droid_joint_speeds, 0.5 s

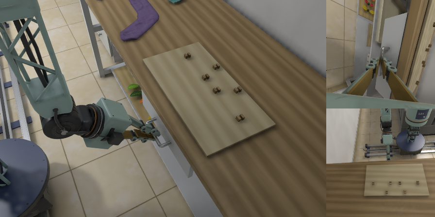R joints 45 59 125 -43 -46 87, 682 -420 37, 69 0 -72, 72 0 69, 11. Torso joints 154. Base. Camera 495 -851 755, 30 55 -78, 88 -47 0

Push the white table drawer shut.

[-0.04, 0.01, -0.05, 0.00, 0.02, 0.04, 1.00, 0.000, 0.000, 0.000, -0.002]
